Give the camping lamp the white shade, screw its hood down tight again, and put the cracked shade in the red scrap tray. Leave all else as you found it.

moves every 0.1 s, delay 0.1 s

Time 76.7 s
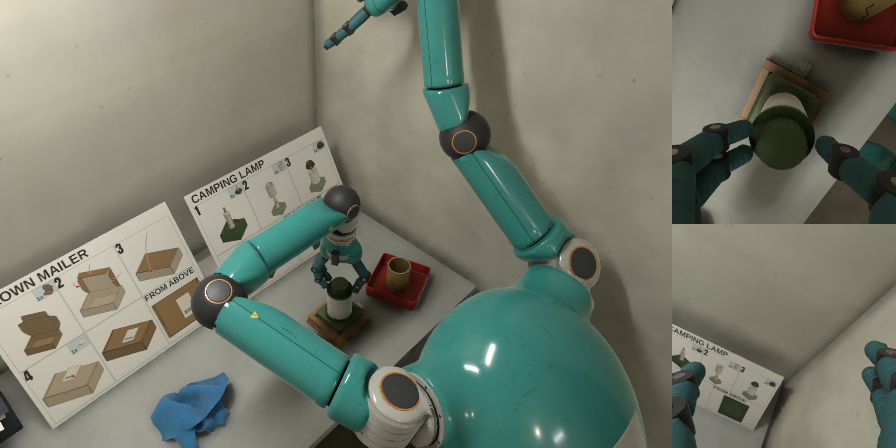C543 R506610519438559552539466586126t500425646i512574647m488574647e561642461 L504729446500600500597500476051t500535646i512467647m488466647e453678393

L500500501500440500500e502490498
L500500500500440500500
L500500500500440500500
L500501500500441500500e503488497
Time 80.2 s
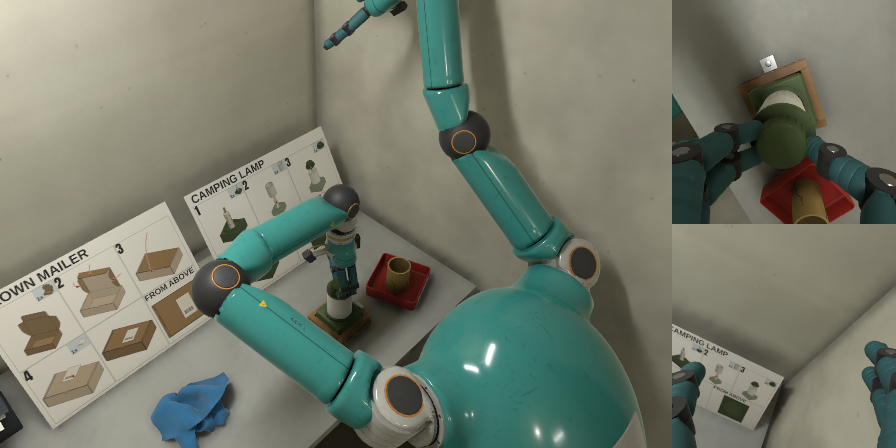C543 R506610519438559552539466586126t500425646i512574647m488574647e561642461 L504729447500600500484501599030t500524645i512476646m488477646e455669391

L501500500501558500500e498508502
L501500500501557500500
L501499500501557500500t500476490i500521493m500518494
L500499500500557500500t500475490i500522493m500519494
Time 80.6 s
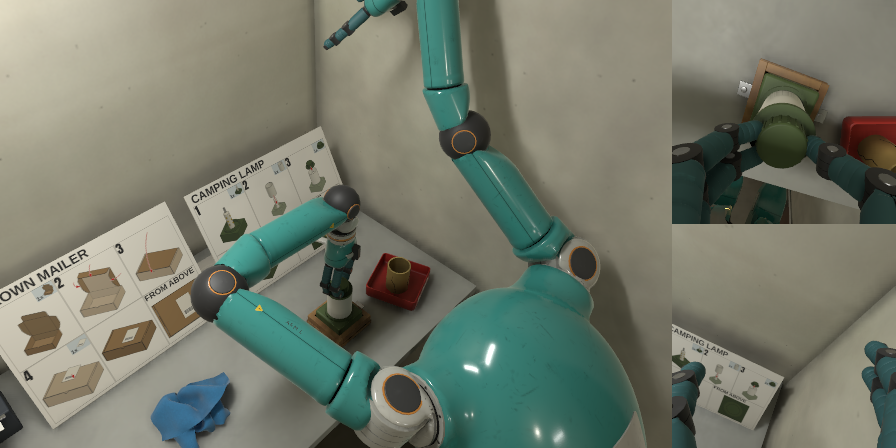C543 R506610519438559552539466586126t500425646i512574647m488574647e561642461 L504729447500600500556500583030t500524645i512476646m488477645e454672391

L500499500500557500500t500478491i500520494m500517495e498507501
L501499500500558499500t500479492i500519494m500516495
L501499500501555500500t500478491i500520493m500517495
L500500500501542500500t500475489i500522492m500519493
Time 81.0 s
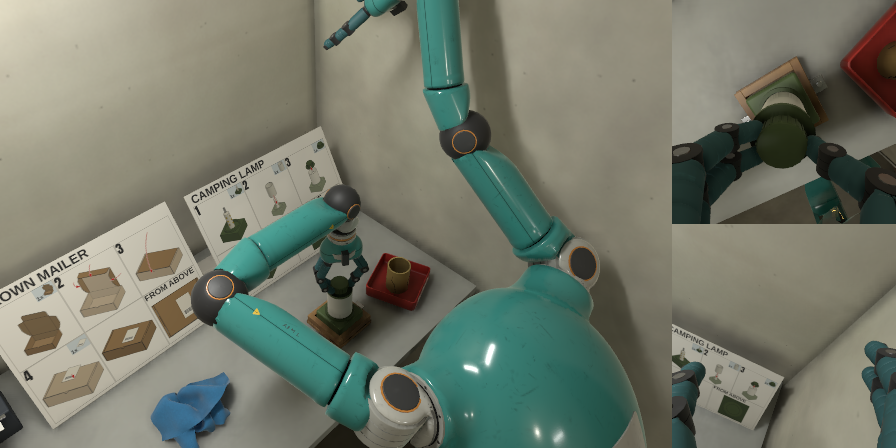C543 R506610519438559552539466586126t500425646i512574647m488574647e561642461 L504729446500600499599500511030t500524645i512476646m488477646e453676393

L500500500500529499500t500476490m500518494
L501499500500523499500t500482493i500517494m500513496e499501499
L501499500500522500500i500517495
L500499499500522500500
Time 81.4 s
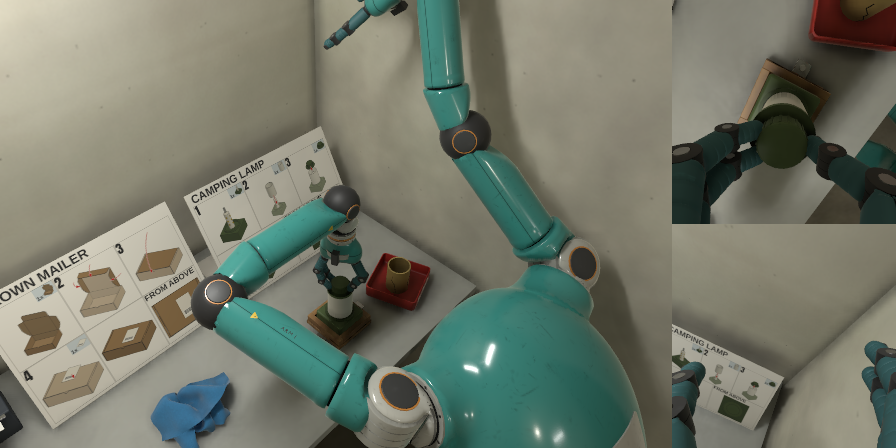C543 R506610519438559552539466586126t500425646i512574647m488574647e561642461 L504729447500600500590500457030t500524645i512476646m488477646e453679393

L500499499500522500500
L500499500500522500500
L500499500500522500500
L500500500500522499500
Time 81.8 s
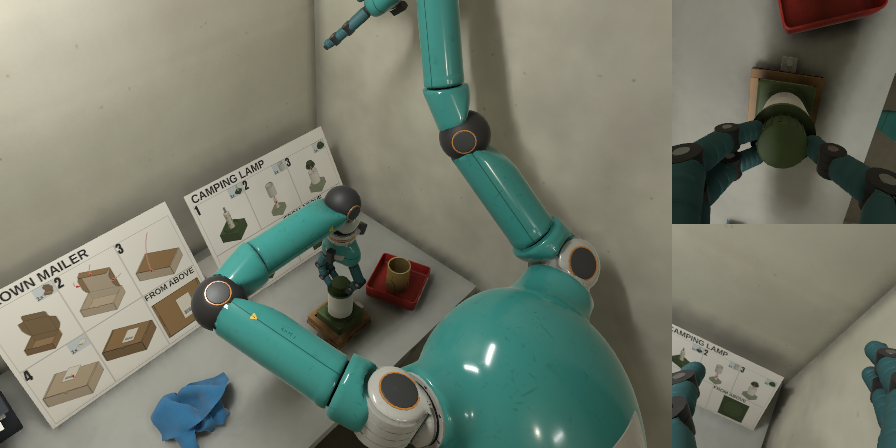C543 R506610519438559552539466586126t500425646i512574647m488574647e561642461 L504729446499600501574501433030t500524645i512476646m488477646e453680393

L501499500500522499500
L501499500499522500500
L500499500499522500500t500480493i500518494m500515496e501500501
L500499500500522500500t500477491i500520493m500517495
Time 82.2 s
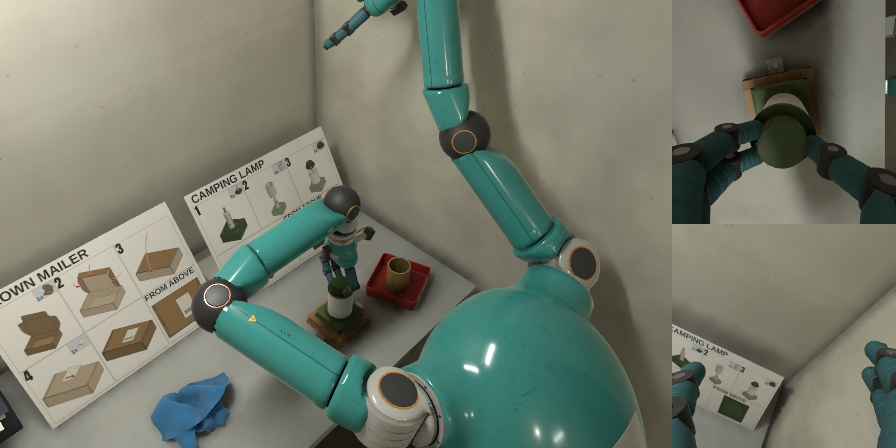C543 R506610519438559552539466586126t500425646i512574647m488574647e561642461 L504729446500600500548500412030t500524645i512476646m488477646e452682394

L500499499500522500500t500475490i500522492m500519494
L500499499500522500500t500473488i500523491m500520493
L500499500500521500500
L501499500500516500500t500474489m500519493
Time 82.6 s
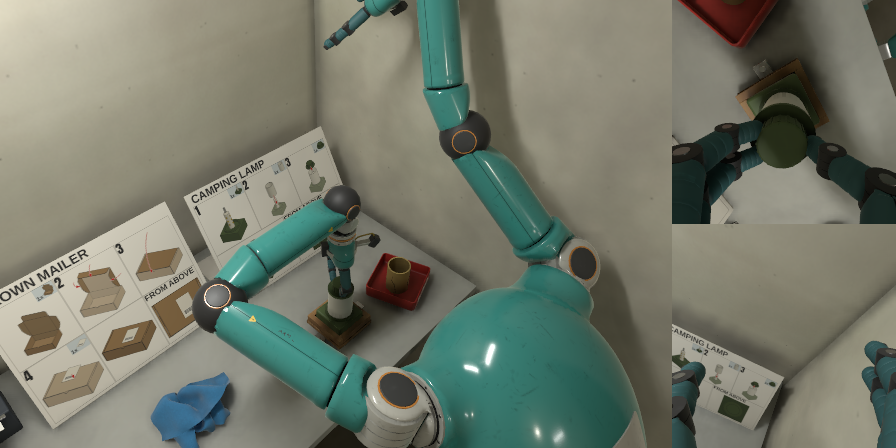C543 R506610519438559552539466586126t500425646i512574647m488574647e561642461 L504729446500600500517500402030t500524645i512476646m488477646e452683394

L500500500500497500500
L500500500500492500500
hold
hold
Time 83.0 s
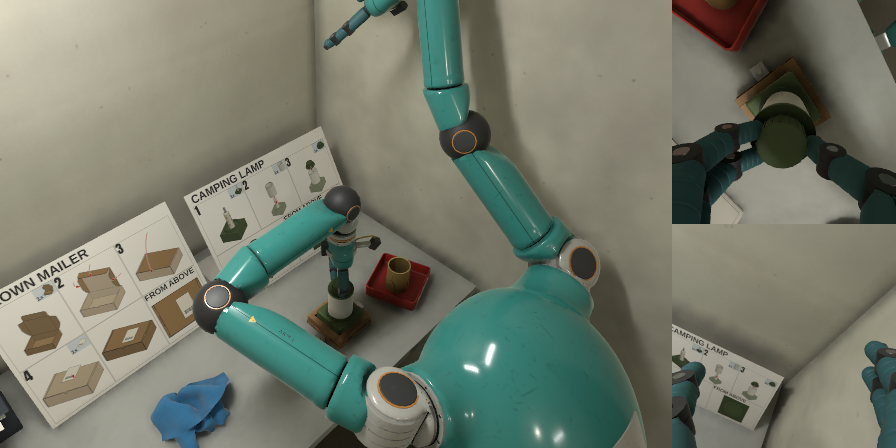C543 R506610519438559552539466586126t500425646i512574647m488574647e561642461 L504730446499600500513500401030t500524645i512476646m488478645e452684394

hold
Lt500479492i500519494m500515495
Lt500492497i500507498m500506498
Lt500501500i500499500m500499500
Lt500502500i500498500m500498500
Li500498500m500498500
hold
L500499500t500503500i500497500m500497500
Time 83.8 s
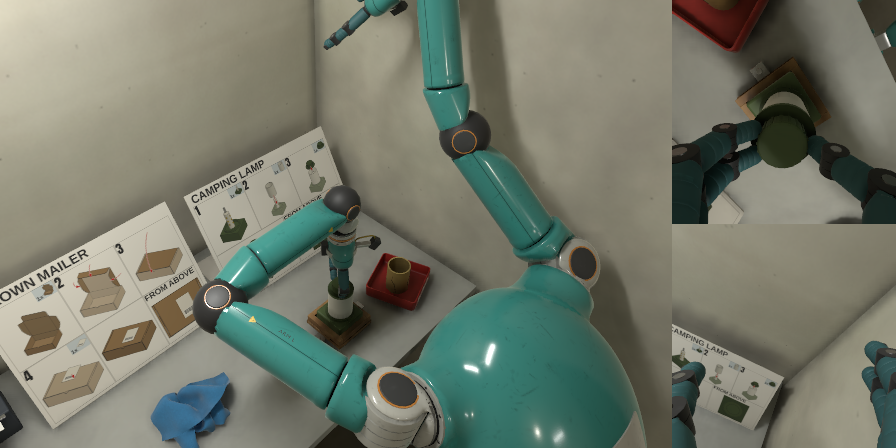C543 R506610519438559552539466586126t500425646i512574647m488574647e561642461 L504729446500600500512500401035t500527645i512474646m488475646e452684394

L500493500t500513500i500488500m500487500
L500484499t500525499i500480500m500480500
L500472496504500501500t500523500i500479500m500479501
L501462493509500501500t500513500i500486500
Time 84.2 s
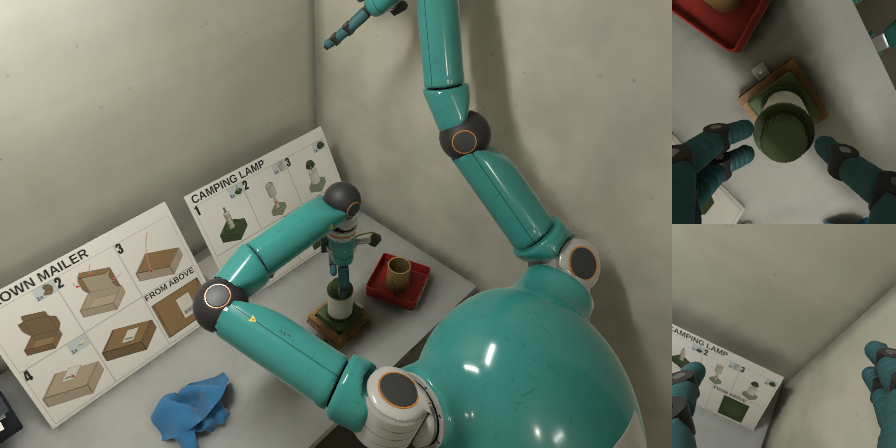C543 R506610519438559552539466586126t500425646i512574647m488574647e561642461 L504726446500600500512500401057t500539645i512464647m488464646e453682394

L504459483514500502500m500492500
L505461473517500503500e493475466
L505471472514500502500
L504482478508500501500
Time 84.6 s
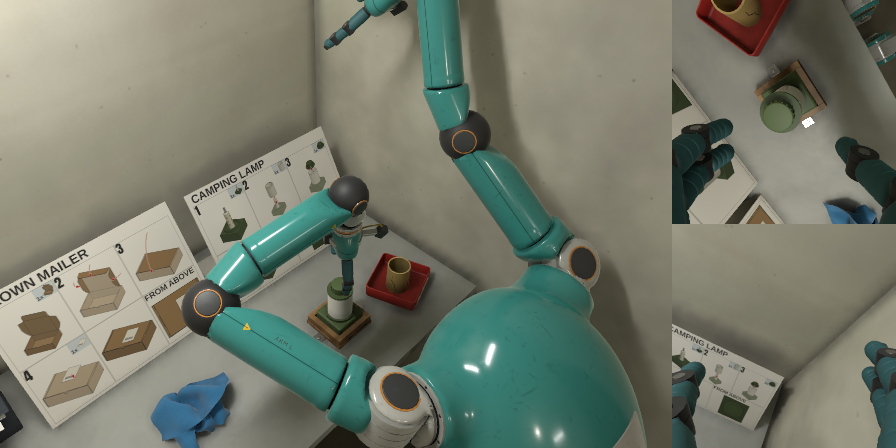C543 R506610519438559552539466586126t500425646i512574647m488574647e561642461 L505709440496598520512520403084t500552645i512450647m488450647e451673384

L502493489503500501500
hold
L500500500
hold
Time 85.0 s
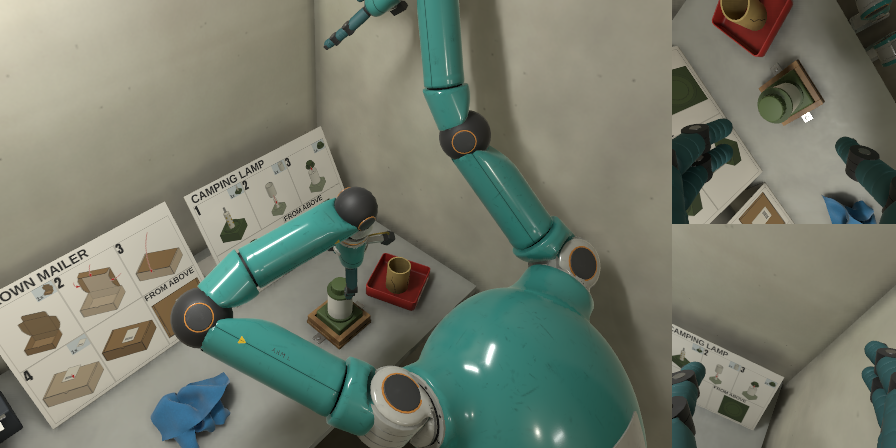C543 R506610519438559552539466586126t500425646i512574647m488574647e561642461 L506704434495596528512528405085t500552645i512450647m488449646e450670378

hold
hold
hold
hold
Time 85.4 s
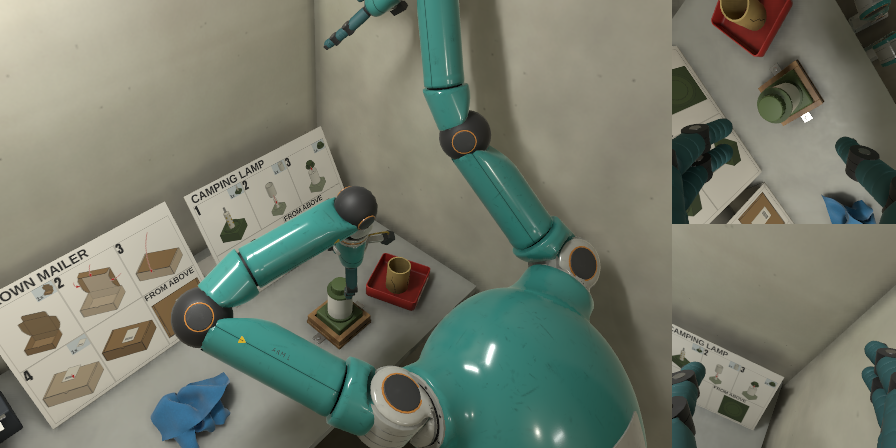C543 R506610519438559552539466586126t500425646i512574647m488574647e561642461 L506704434495596527512528405085t500552645i512450647m488449646e450670378

hold
hold
hold
hold
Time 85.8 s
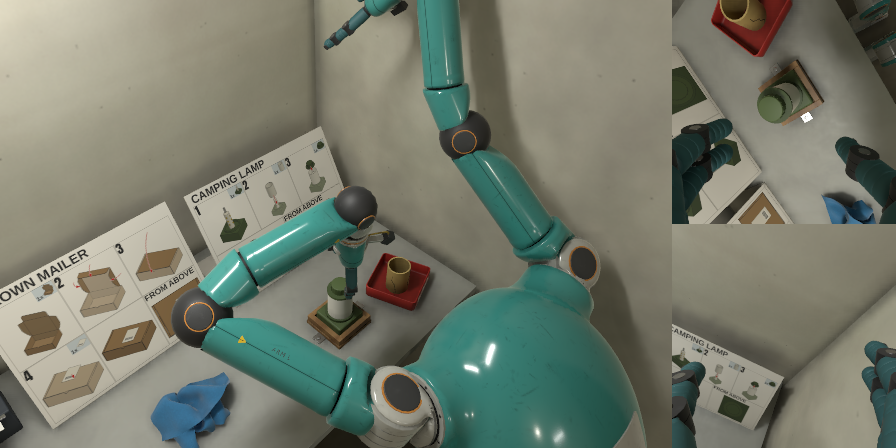C543 R506610519438559552539466586126t500425646i512574647m488574647e561642461 L506704434495596527512528405085t500552645i512450647m488449646e450670378

done
